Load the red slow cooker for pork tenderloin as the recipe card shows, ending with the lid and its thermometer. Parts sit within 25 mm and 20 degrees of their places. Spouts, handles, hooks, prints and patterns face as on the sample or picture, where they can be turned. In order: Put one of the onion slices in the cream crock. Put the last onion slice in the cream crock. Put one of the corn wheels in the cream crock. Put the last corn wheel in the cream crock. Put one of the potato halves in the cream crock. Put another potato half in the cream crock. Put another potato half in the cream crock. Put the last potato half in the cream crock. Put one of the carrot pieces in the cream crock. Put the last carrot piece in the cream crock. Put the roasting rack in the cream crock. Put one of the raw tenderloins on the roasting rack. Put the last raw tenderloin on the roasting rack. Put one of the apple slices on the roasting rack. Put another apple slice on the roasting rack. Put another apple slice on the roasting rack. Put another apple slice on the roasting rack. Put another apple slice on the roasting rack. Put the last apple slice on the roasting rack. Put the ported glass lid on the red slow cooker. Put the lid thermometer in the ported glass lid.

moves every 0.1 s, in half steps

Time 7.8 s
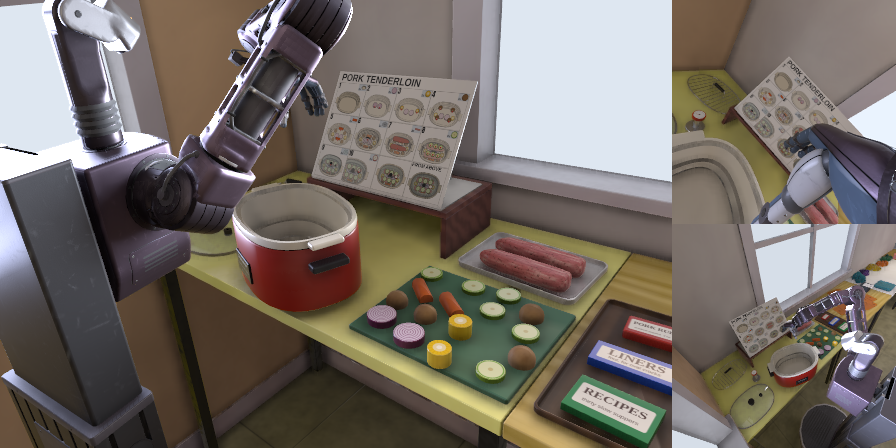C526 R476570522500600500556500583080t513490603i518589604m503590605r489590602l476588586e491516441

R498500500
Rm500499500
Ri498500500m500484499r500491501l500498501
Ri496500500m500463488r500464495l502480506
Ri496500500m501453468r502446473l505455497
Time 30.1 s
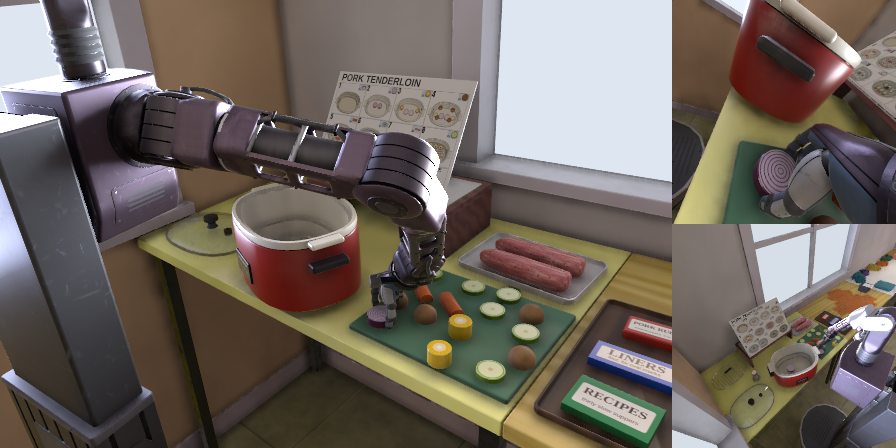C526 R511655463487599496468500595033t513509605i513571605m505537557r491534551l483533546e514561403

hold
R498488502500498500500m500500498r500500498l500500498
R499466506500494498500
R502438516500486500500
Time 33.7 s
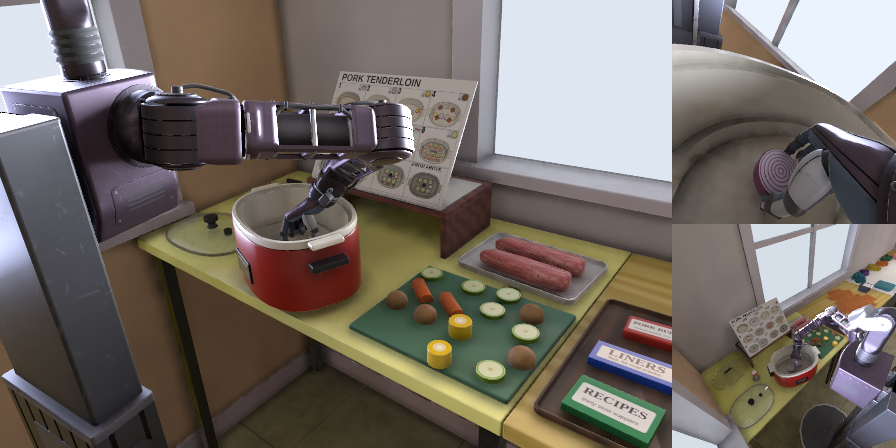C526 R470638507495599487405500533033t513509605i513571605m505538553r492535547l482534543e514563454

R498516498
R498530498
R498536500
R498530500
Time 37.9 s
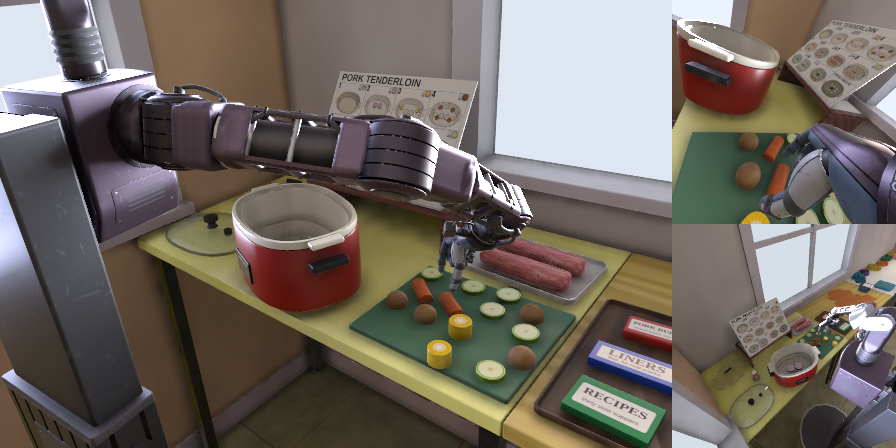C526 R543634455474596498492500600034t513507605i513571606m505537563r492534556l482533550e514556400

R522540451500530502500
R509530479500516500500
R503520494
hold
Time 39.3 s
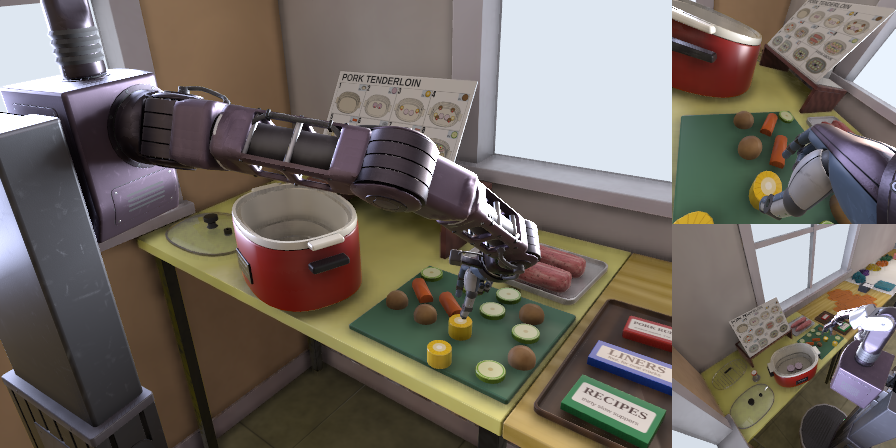C526 R546641448473596502506500600034t513507605i513571606m505537563r492534556l482533550e514558400

R498498502
hold
R498502500
R498518500
R498534502
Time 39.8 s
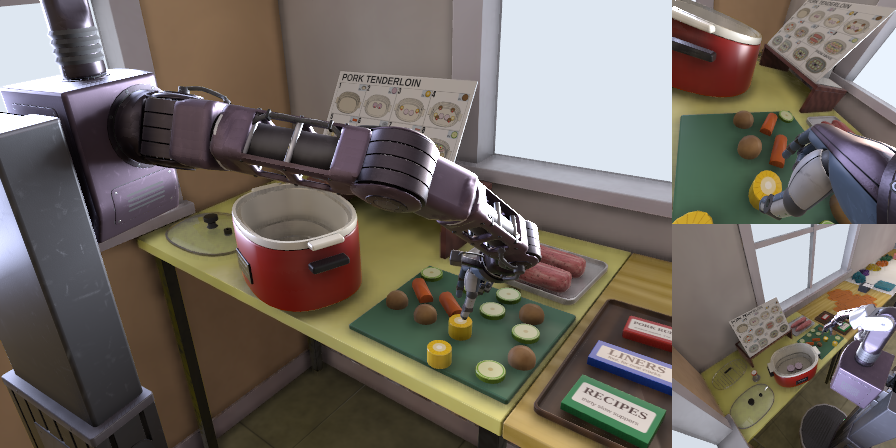C526 R546642448473596502506500600034t513507605i513571606m505537563r492534556l482533550e514559401

R498542502
R500542502
R498538500
R498532500
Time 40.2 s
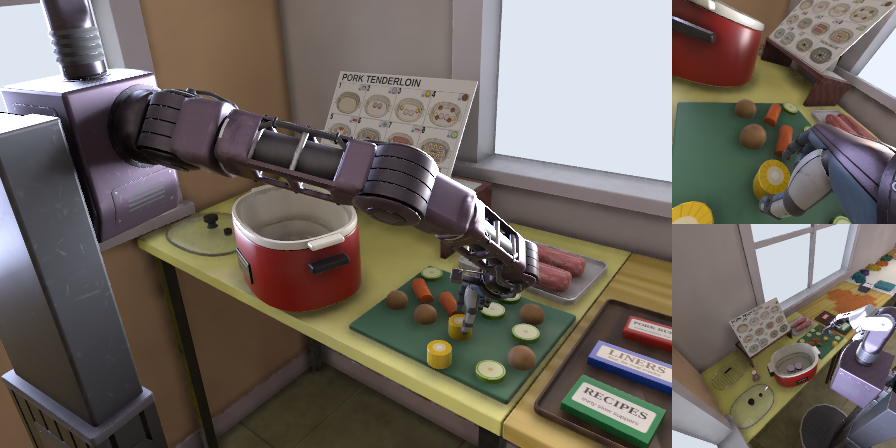C526 R547650449472596502506500600034t513507605i513571606m505537563r492534556l482533550e514565404

R498518500
R498506500
hold
Rt500504500i500496500
hold
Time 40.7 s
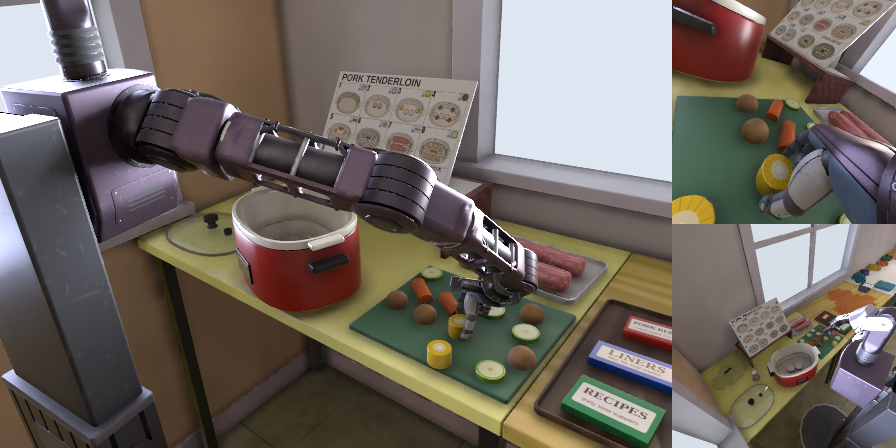C526 R547653449473596502506500600033t513508605i513571606m505537563r492534556l482533550e514568405

Ri500496500
Rt500504500i500495500
Rt500504500i500495500
Ri500495500
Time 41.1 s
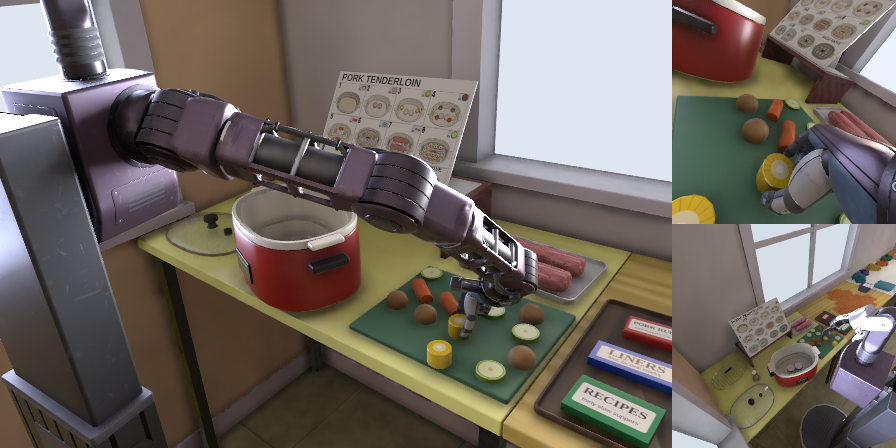C526 R547653449473596502506500600025t513513605i513565606m505537563r492534556l482533550e514568405

Rt500500499i500498500
Rt500505499i500494499m500500499r500500499l500500499
Rt501510498i501490498m500500497r500500497l500500498
Rt501512499i501489498
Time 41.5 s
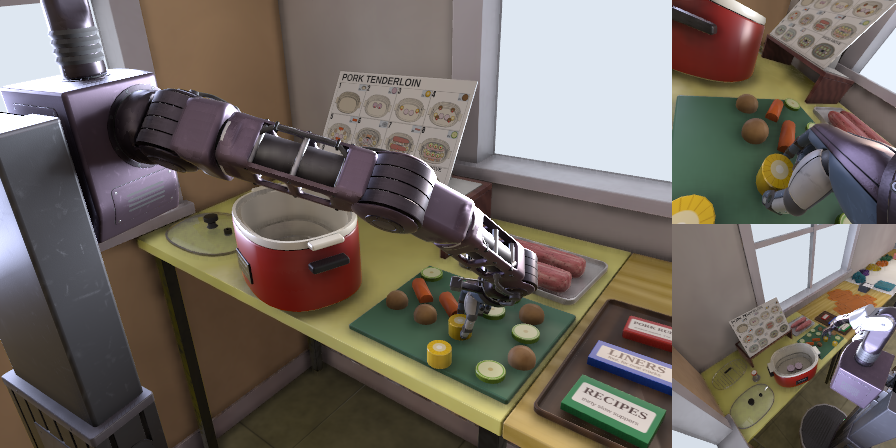C526 R547653449473596502506500600024t513513604i513563605m505537561r492534554l482533549e514568405

Rt501513498i502489498m500500497l501500498
Ri501489498m500500497r500500498l501500498
Ri501488498r500500498
Rm500500497r500500498l500500498
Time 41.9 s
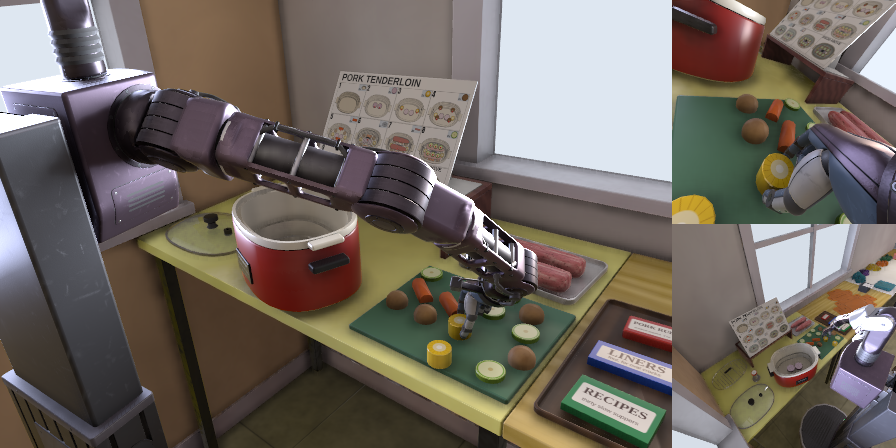C526 R547653449473596502506500600023t513514604i512563605m505537557r492534552l483533547e514568405

Rr500500498l500500498
Rm500500497r500500498
R495488505r500500498l500500498
R490468513
R482446534t500512498m500501498r499501498l500501499
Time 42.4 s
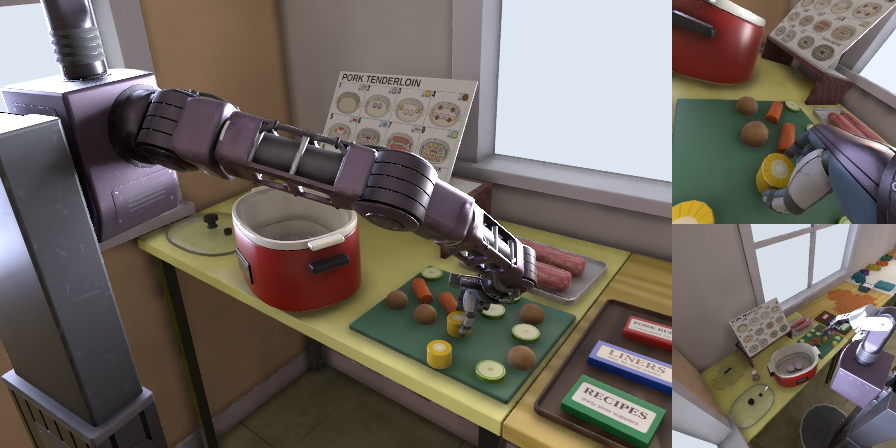C526 R546651449473596502506500600023t513514604i512563605m505537554r492534549l482533544e514566404

R473432560
R464428583
R460434596
R456440598500502500500r500501499l500501499
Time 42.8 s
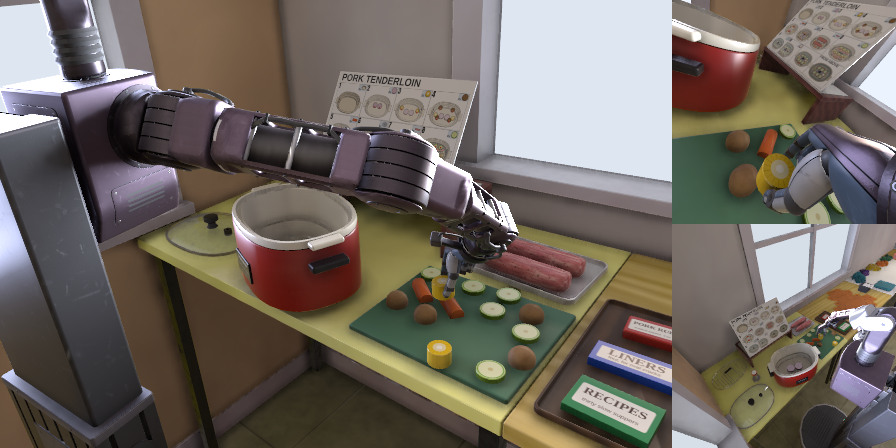C526 R540638463473596502506500600024t512514604i512563605m505538553r491535548l482534544e514559401

R452440601500504502500
R446440596500508502500
R441438590500510500500
R436436583500516500500
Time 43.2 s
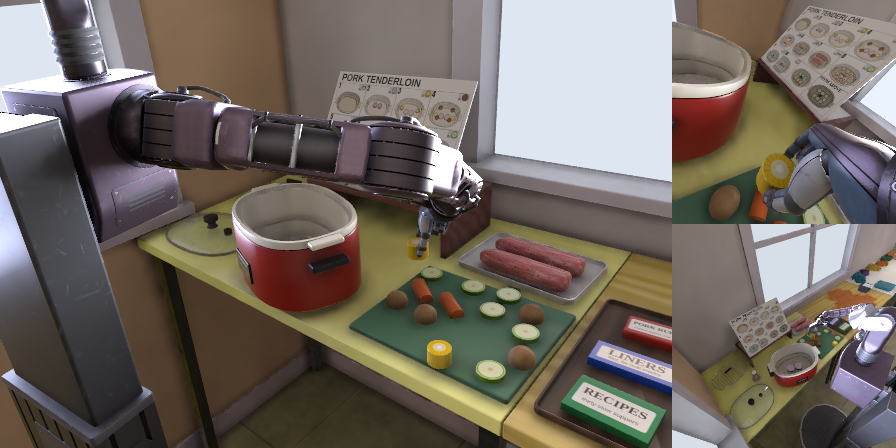C526 R530626482473596503511500599024t512514604i512563605m505538553r491535547l482535543e515557404

R429430577500522500500
R422430566500528500500
R415430559500532500500
R408438556500536502500
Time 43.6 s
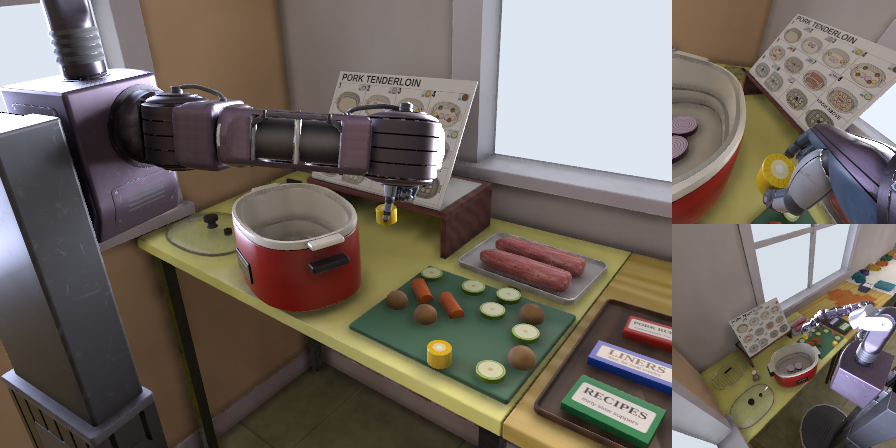C526 R516613496474596507527500596024t512514604i512563605m505538553r491535547l482535543e516553406

R403454559500534502500
R401474563500530500500
R398496567500526500500
R400516569502520502500
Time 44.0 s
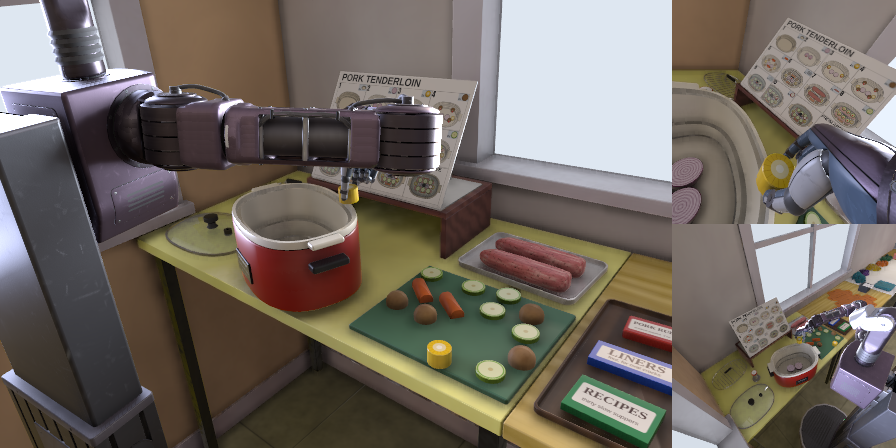C526 R497607508476596512545500589024t512514604i512563605m505538553r491535547l482535543e519555419

R402530569502514502500
R406542566500510500500
R407550564500508500500e480546615
R409556564500506500500e470546613
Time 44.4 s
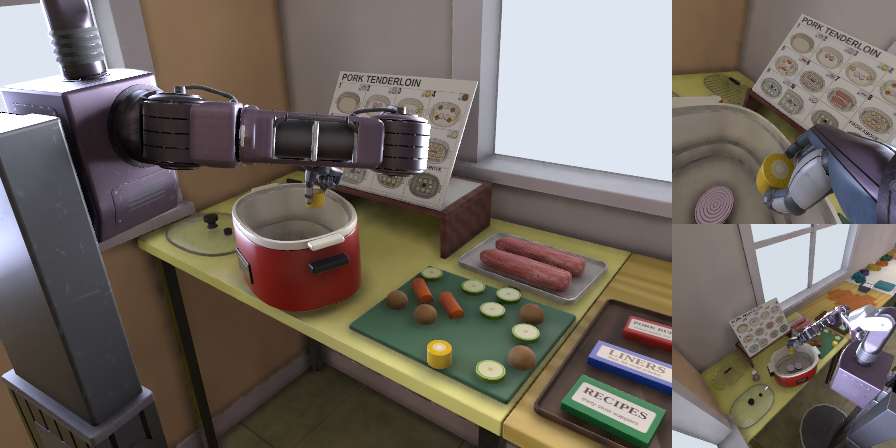C526 R478615521476596514552500585024t512514604i512563605m505538553r491535547l482535543e517564441

R411560564502506500500e459552606
R415566561
R422570556500504500500
R439564542
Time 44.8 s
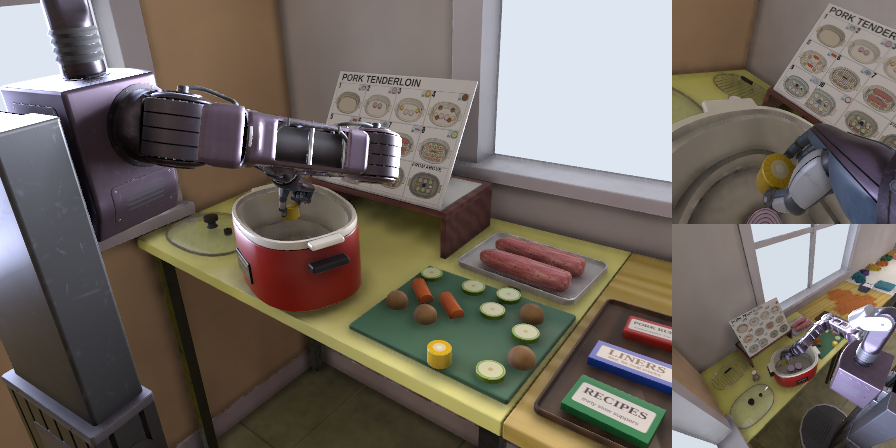C526 R462627533477596515555500584024t512514604i512563605m505538553r491535547l482535543e508574460

R459550525500502500500
R479534511
R491520505
hold
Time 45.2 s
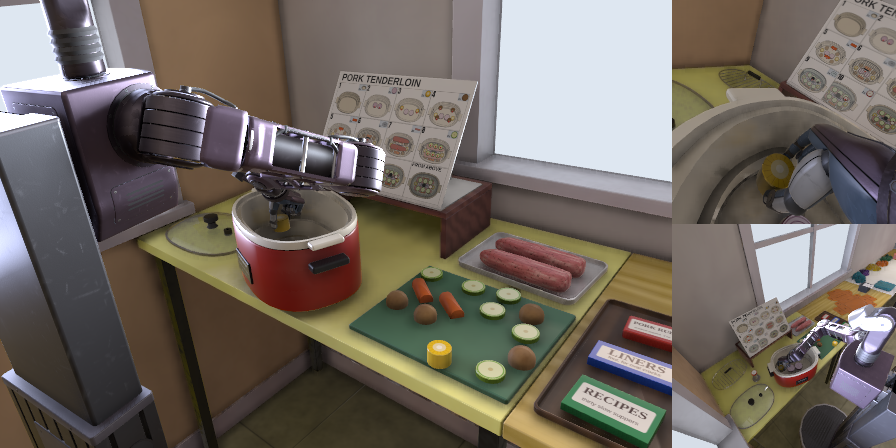C526 R457635537477596515556500583024t512514604i512563605m505538553r491535547l482535543e503581465

hold
R498500500
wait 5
R498500498
hold
hold
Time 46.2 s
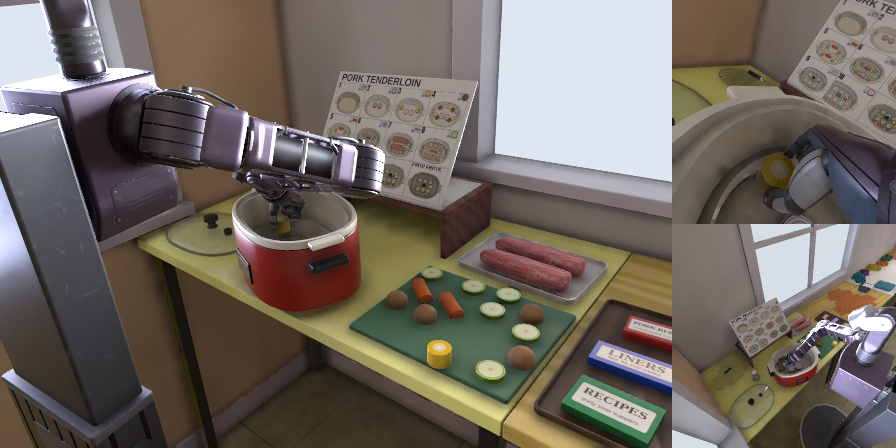C526 R457636537477596515556500583024t512514604i512563605m505538553r491535547l482535543e503581465

hold
R496514500e498502502
R498530498e494510501
R498536498
R498532498
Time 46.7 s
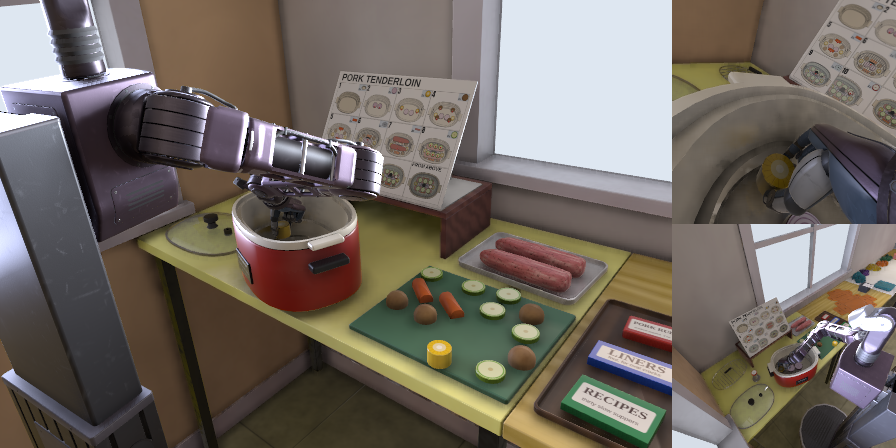C526 R457640537477596515555500583024t512514604i512563605m505538553r491535547l482535543e502583465

R496526500
R496524500t501509499i501490498r500501500
Rt500503500i500497500r500501500
R498506500t500499500i500501500r500499500
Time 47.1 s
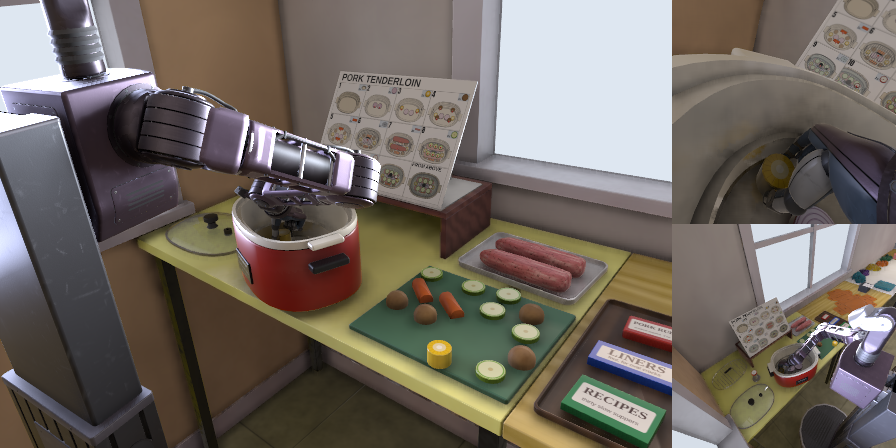C526 R457645537477596515555500583024t512513604i512563605m505538553r492536547l482535543e501585464

R498500500t500497500i500503500r500499500
Rt500495500i500505500
Rt500493500i500508500m500499504r500500503l501498502
Rt500496500i500506500m500500505r500499503l500498505
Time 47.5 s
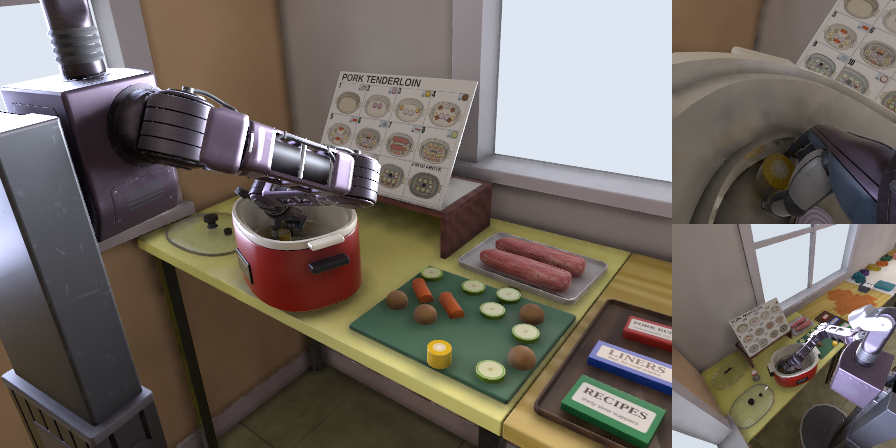C526 R457645537477596515555500583032t512509604i512569605m505537553r492535548l482535543e501585464

Rm500500505r500499506l500500504
Rm500500505l500500502
Rm500500504l500500501
Rm500499504r500500502l500500501
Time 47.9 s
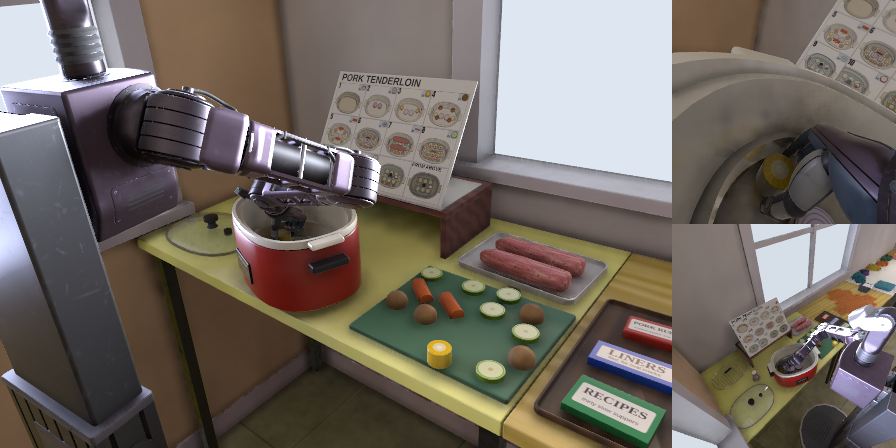C526 R457645537477596515555500583035t512507604i512572605m505537560r492534554l482534547e501585464

Rr500500502l500500501
Rl500500501
Rl500500501
R500490498l501499502
R505472493
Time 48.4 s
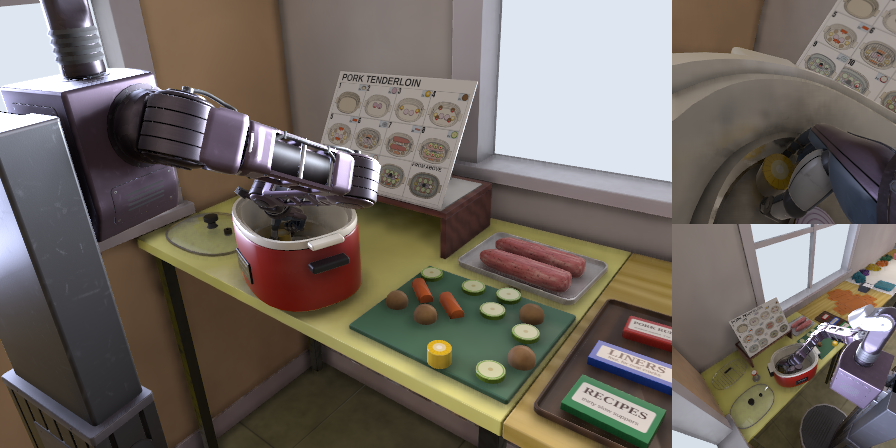C526 R457645537477596515555500583035t512507604i512572605m505536562r492534555l482533549e501585464

R520450481
R536434469e542452468
R551426457e551440453
R560422448498500498500
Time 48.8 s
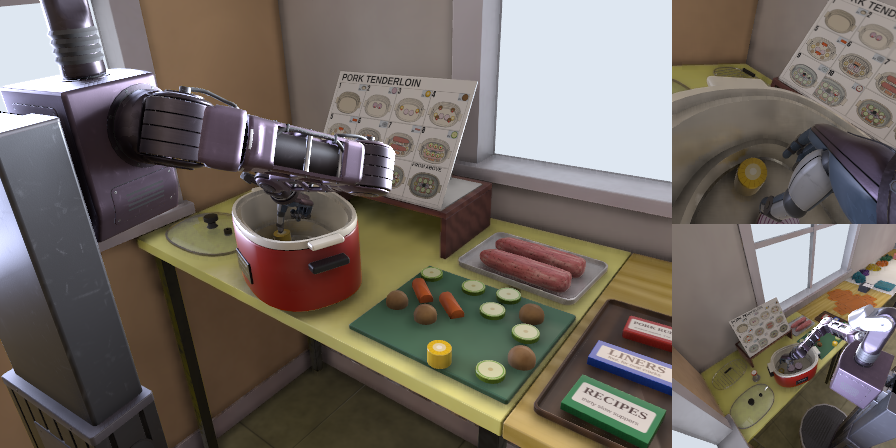C526 R464633531477596515556500583035t512507604i512572605m505536562r492534556l482533550e508577458

R566424445
R567426443
R569430443498500500500
R573432440
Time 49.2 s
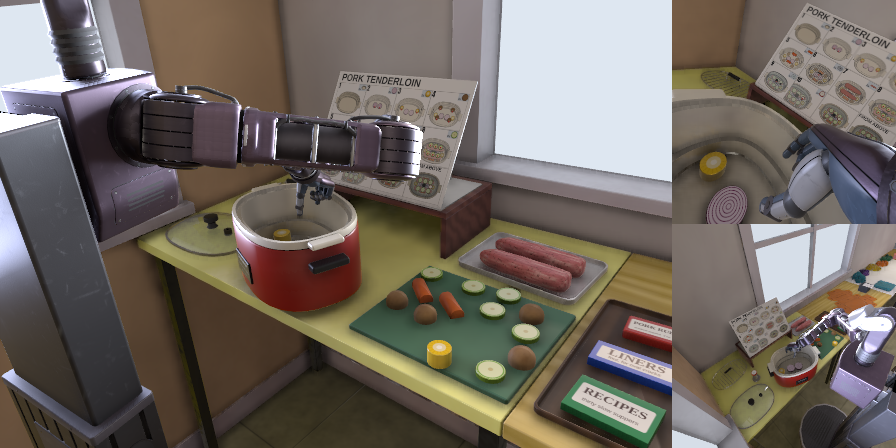C526 R477618520478596515556500583035t512507604i512572605m505536562r492534556l482533550e517566442

R577438440496500500500e521438397
R581448439e511442396
R587466441496498500500
R593486442494498501500
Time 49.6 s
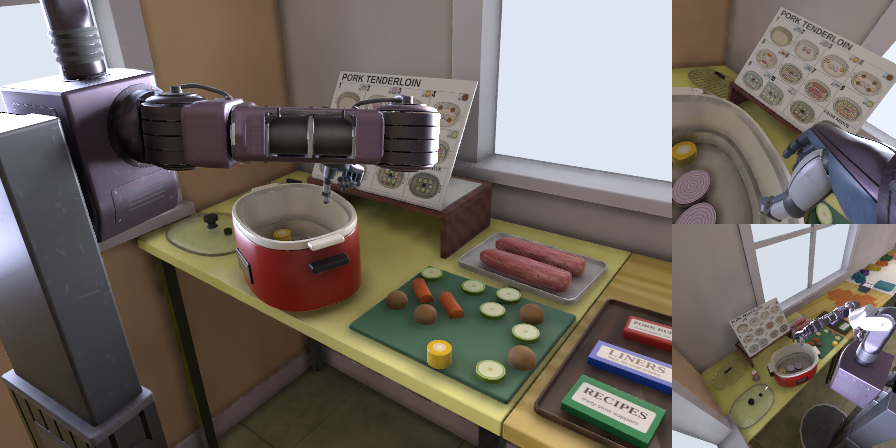C526 R494608508477596513555502583035t512507604i512572605m505536562r492534556l482533550e519555422

R596512450494498499500
R592540460494498499500
R585568471492498499500
R574584481492500499500
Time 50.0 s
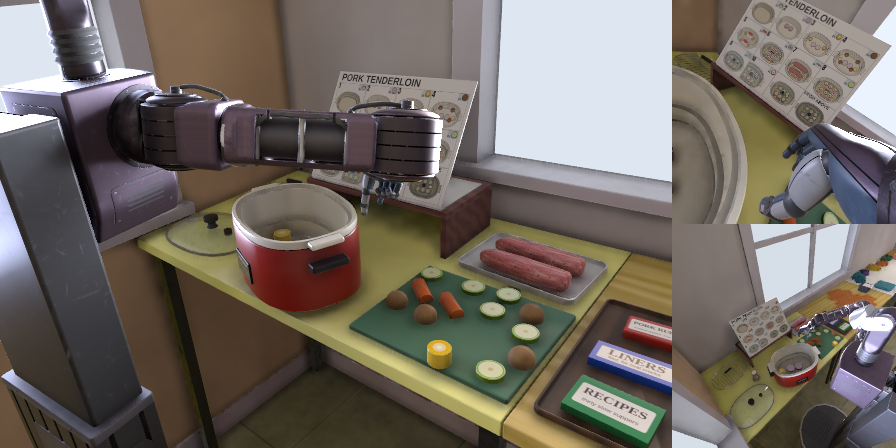C526 R512615499477597508554506584035t512507604i512572605m505536562r492534556l482533550e518555411

R565594486494500499500
R560598482494500499500
R557594469492498499500
R552584451492498499500
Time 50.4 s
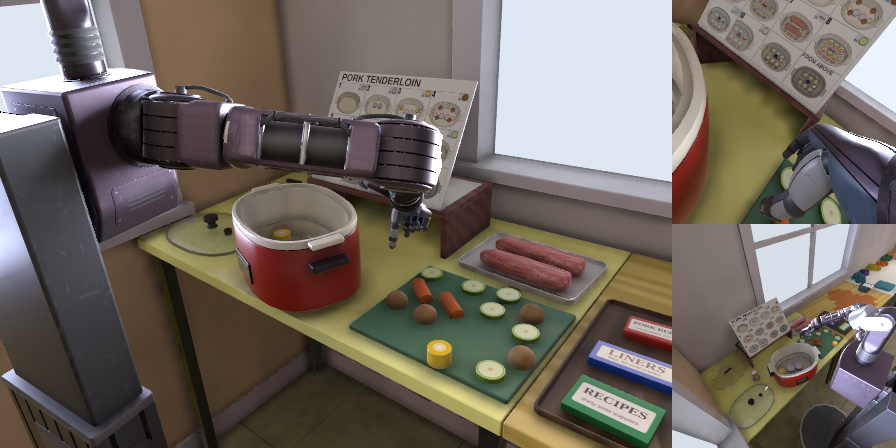C526 R525633495477597503554510584035t512507604i512572605m505536562r492534556l482533550e518559414

R546570430492500499500e496506486
R537550411492500499500
R525526396492500499500
R514508387494498499500
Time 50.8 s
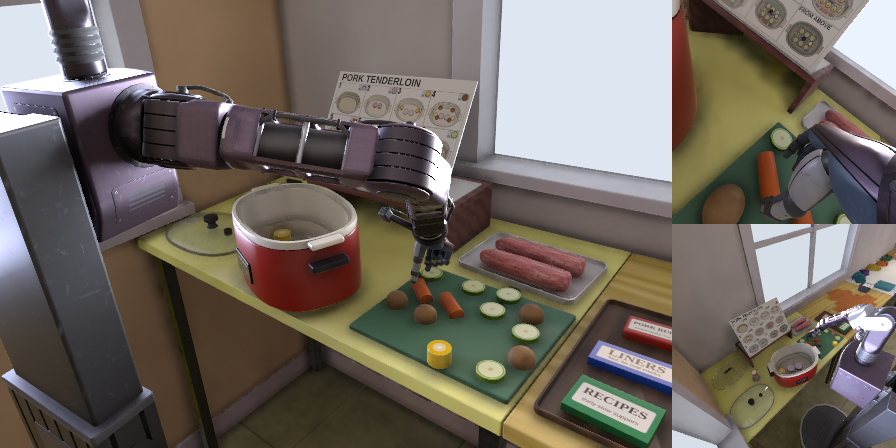C526 R533644479477597498553515583035t512507604i512572605m505536562r492534556l482533550e516559408

R506492384494498499500
R498482385
R496476386494500501500
R494476386494500501500
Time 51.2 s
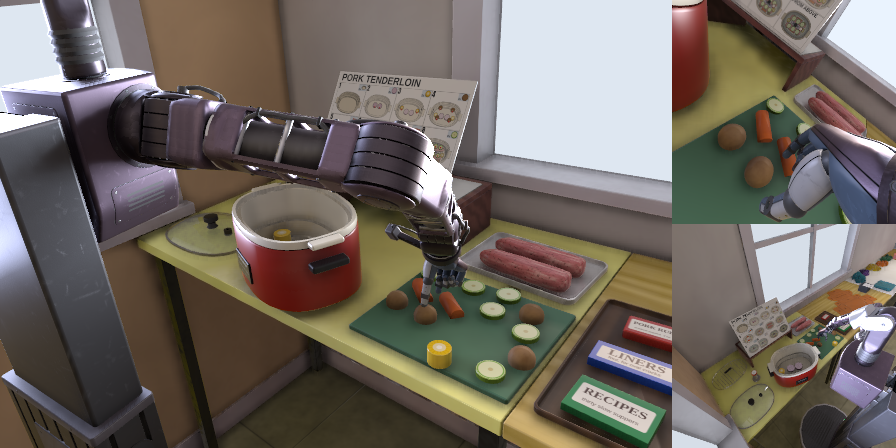C526 R534642456478597495553517583035t512507604i512572605m505536562r492534556l482533550e510554391

R494480390494500501500
R495486394
R497496414496498500500
R497506442496498500500e481496474
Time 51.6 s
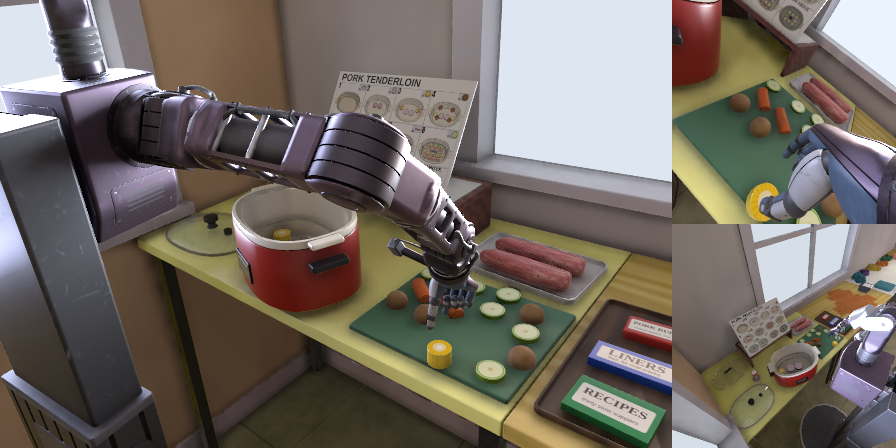C526 R534639435477597492553519583035t512507604i512572605m505536562r492534556l482533550e502548379

R498510470
R499508488
R498504496
hold
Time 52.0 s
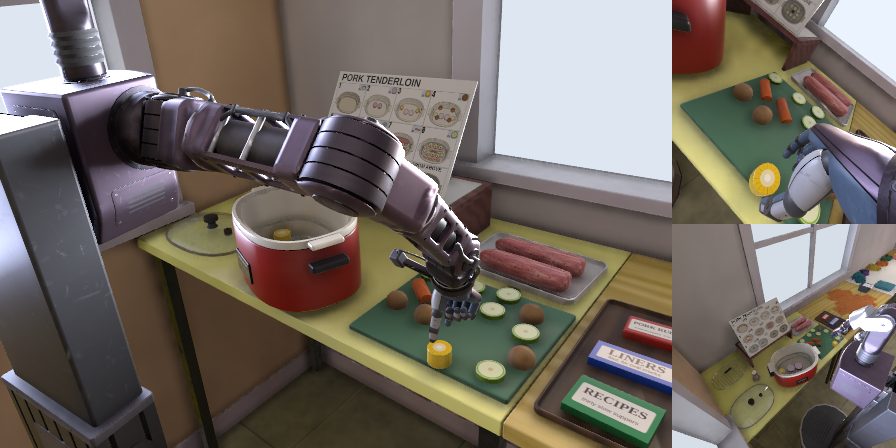C526 R534641430477597491552520583035t512507604i512572605m505536562r492534556l482533550e501548378

hold
R498498502
hold
R498502502
R498518502
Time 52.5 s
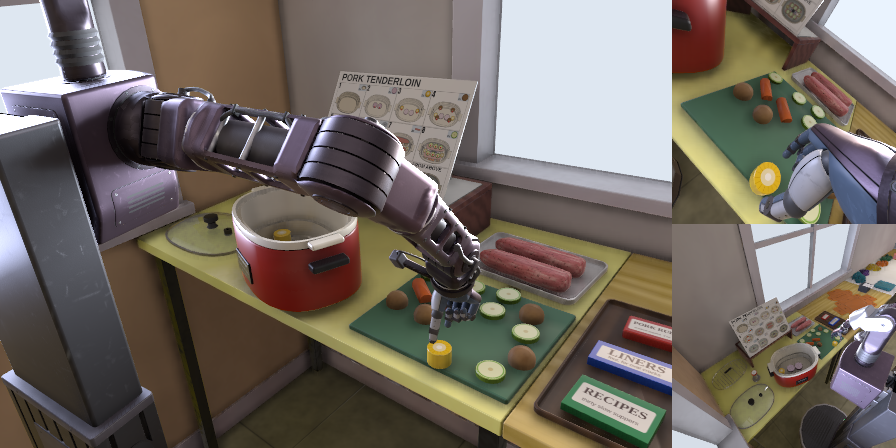C526 R534641430477597491552520583035t512507604i512572605m505536562r492534556l482533550e501548378

R498534502
R498542502
R498542502
R496538502
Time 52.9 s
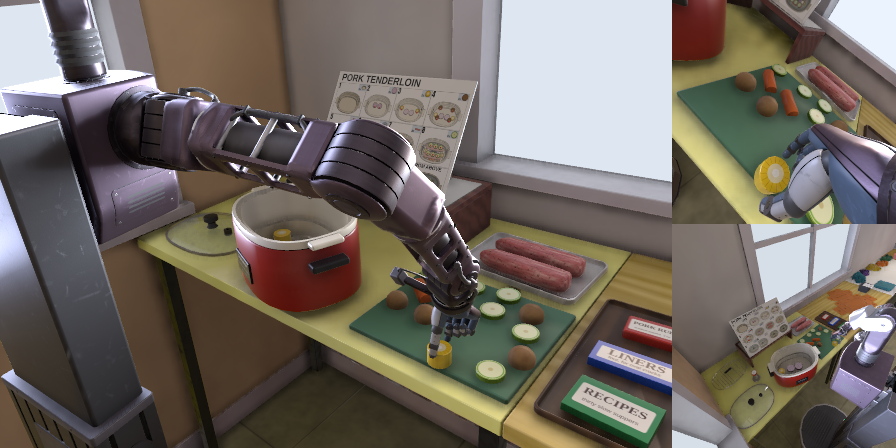C526 R534649430477597491552520583035t512507604i512572605m505536562r492534556l482533550e504551382

R497532504
R498518502
hold
hold
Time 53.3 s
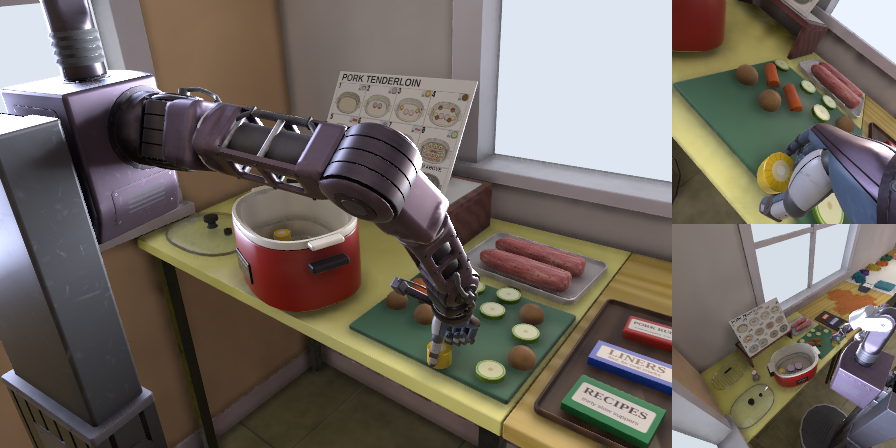C526 R534653430477597491552520583035t512507604i512572605m505536562r492534556l482533550e506553384

R496498502t501505500i501495500
hold
Rt500505500i500495500
Rt500504500i500495500
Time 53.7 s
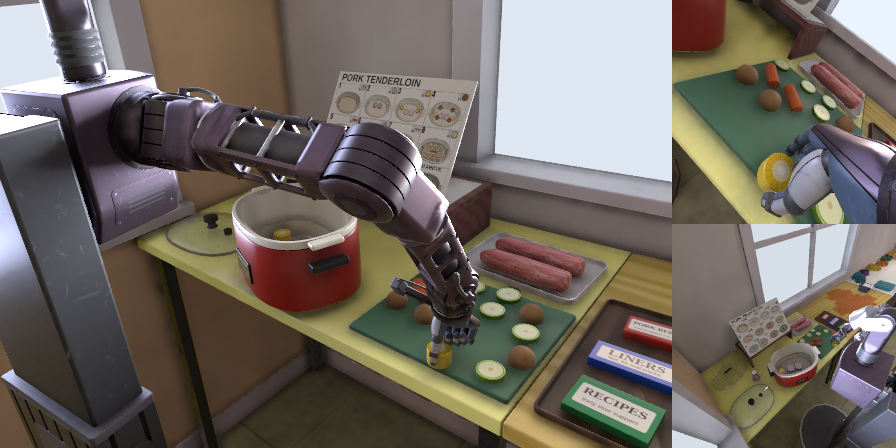C526 R534653430477597491552520583027t513512604i513567605m505536562r492534556l482533550e506553384

Rt500504500i500495500
Rt500504500i500495500
Rt500503500
Rt501508499i501492499m500500498r500500498l500500498
Rt501512498i502489498m500500497
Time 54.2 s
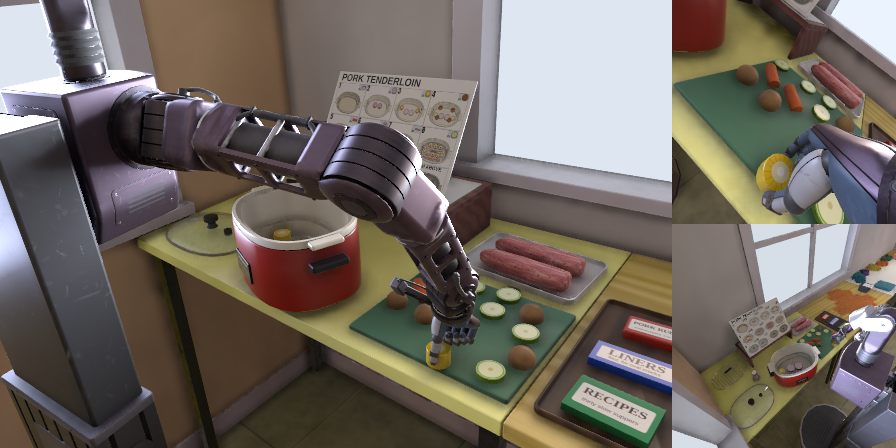C526 R534653430477597491552520583024t513513605i513564606m505536561r492534555l482533549e506553384

Rr500500497l501500498
Rt500514498i501487498m500500497l501500498
Rm500500497r500500498
Rt501513498r500500498l500500498
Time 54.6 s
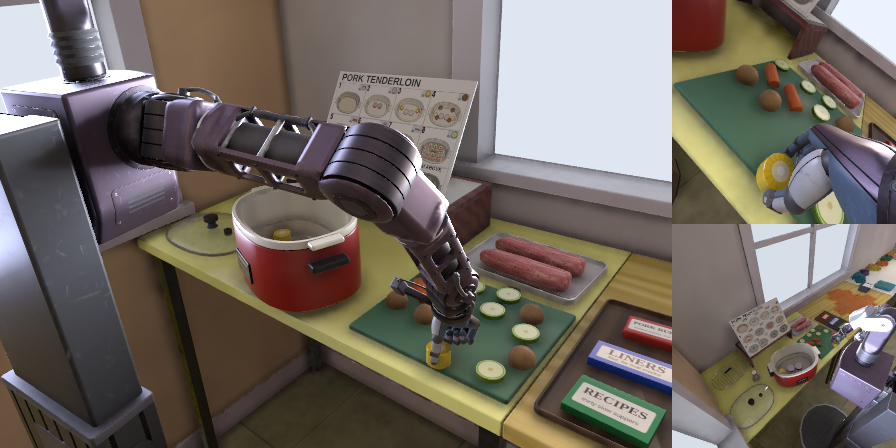C526 R534653430477597491552520583023t512514604i513564606m505536557r492534552l483533547e506553384

Rm500500497r500500498l500500498
hold
Rm500500497r500500498l500500498
R497498504
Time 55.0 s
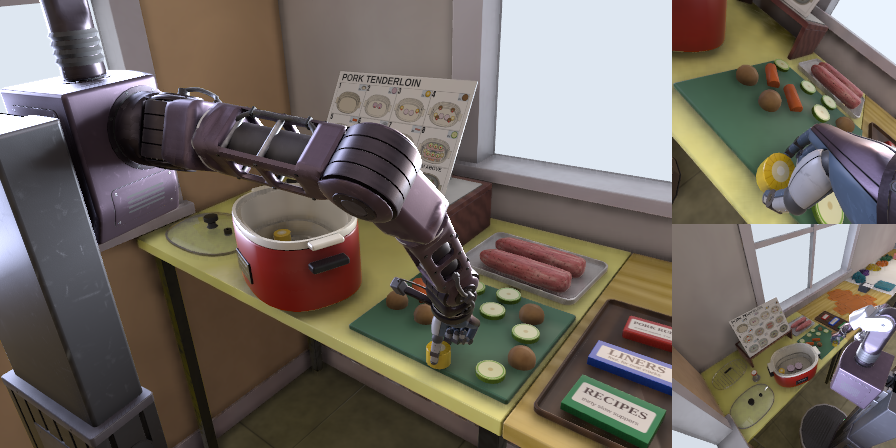C526 R534653430477597491552520583023t513514604i513564606m505536554r492533550l482533545e506553384

hold
Rm500501499r500501498l500501499
R499498504
hold
hold
